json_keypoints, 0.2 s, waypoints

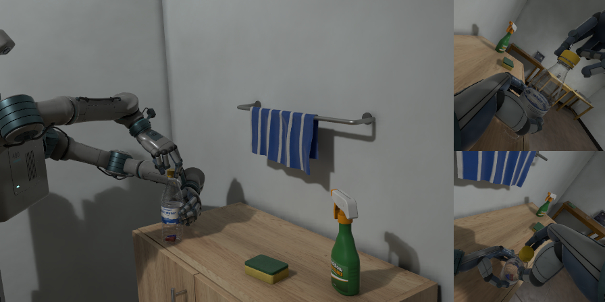R 562 22 214, 9 18 -98, 89 -46 -1, 43, tips 15 19 122, 24 77 123, 7 77 122, -9 31 78, -18 32 70. L 560 27 92, -52 -82 -23, -85 53 0, 55, tips 17 -15 122, 20 -87 123, 4 -83 123, -13 -83 120, -28 -84 106. Camera 946 -1312 561, -16 97 -21, 99 15 -5
{"right": {"points": [551.6, 0.7, 331.1, 533.9, 37.1, 213.8, 589.9, 7.8, 213.3], "thumb": [14.7, 18.7, 121.7], "index": [23.6, 77.0, 123.0], "middle": [6.6, 76.9, 122.4], "ring": [-8.6, 31.4, 78.3], "little": [-18.1, 32.0, 70.1]}, "left": {"points": [622.4, 125.6, 119.2, 528.3, 46.8, 91.6, 592.1, 6.6, 91.8], "thumb": [16.8, -14.8, 122.5], "index": [20.4, -87.3, 122.6], "middle": [4.2, -82.9, 122.9], "ring": [-13.3, -82.7, 120.0], "little": [-27.9, -84.0, 105.9]}}

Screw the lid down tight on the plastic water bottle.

{"right": {"points": [560.2, 0.6, 331.0, 543.2, 37.6, 213.7, 599.2, 7.6, 213.4], "thumb": [14.7, 18.8, 121.7], "index": [23.1, 77.5, 122.7], "middle": [6.6, 76.7, 122.4], "ring": [-8.6, 31.3, 77.8], "little": [-17.8, 32.2, 70.9]}, "left": {"points": [622.1, 125.1, 119.1, 534.3, 42.4, 91.5, 585.4, 10.2, 91.7], "thumb": [15.4, -41.7, 116.2], "index": [21.2, -85.8, 122.9], "middle": [4.9, -64.5, 119.4], "ring": [-13.7, -80.4, 119.9], "little": [-27.9, -84.0, 106.3]}}
